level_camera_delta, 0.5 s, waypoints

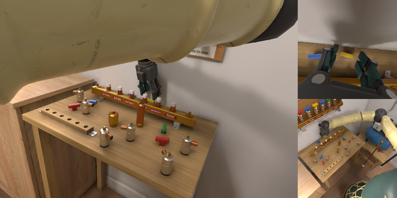R 36 307 777, 22 94 26, 77 0 -64, 60. Camera 1131, 4 40 91, 100 -9 0

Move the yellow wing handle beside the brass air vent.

R501531498500499500500
